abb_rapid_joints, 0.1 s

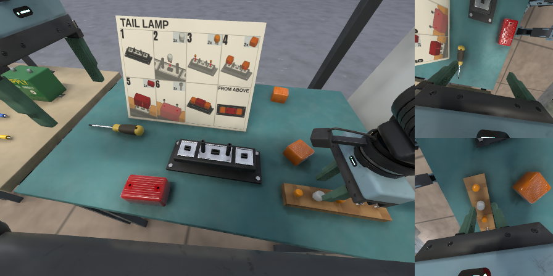R joints 135 64 -92 141 101 -92 -7, 344 -243 68, 1 0 -100, 100 -9 1, 34. L joints 155 52 -89 114 -60 106 -29, 410 241 234, 0 0 -100, -100 9 0, 110. Torso joints 330. Base. Head 4 52. Camera 215 5 383, 61 4 -79, 6 -100 0
T_ROB_R: MoveAbsJ [135.2,63.7,-91.6,141.2,101.0,-91.6,-7.4], vmax, fine, tool0;
T_ROB_R: g_MoveTo 34.3;
T_ROB_L: MoveAbsJ [154.8,52.3,-88.7,114.1,-59.9,105.7,-28.9], vmax, fine, tool0;
T_ROB_L: g_MoveTo 110.0;
Set_torso [330.3];
Set_base [0.0,0.0,0.0];
Set_head [3.6,52.0];

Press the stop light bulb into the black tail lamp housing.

T_ROB_R: MoveAbsJ [134.7,63.1,-91.5,139.1,100.6,-91.8,-8.8], vmax, fine, tool0;
Set_base [-10.0,0.0,0.0];
